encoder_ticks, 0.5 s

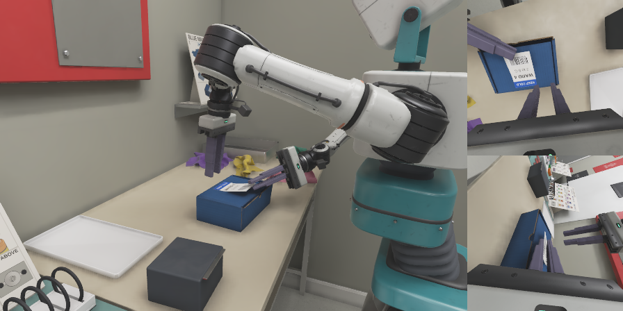R joints 66 55 -104 127 -33 -22 26, 429 1 98, 53 81 -27, 42 3 91, 8. L joints 111 20 -111 86 -74 77 65, 522 88 147, 10 1 -99, -7 100 0, 30. Torso joints 377. Base. Camera 33 784 429, 50 -83 -27, -85 -52 3
2795,2669,862,3497,1669,1797,2347,8,3315,2281,788,3024,1203,2920,2787,30,377,0,0,2048

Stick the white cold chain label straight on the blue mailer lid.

2771,2733,863,3557,1644,1799,2338,11,3249,2165,781,2935,1180,2884,2822,30,377,0,0,2048
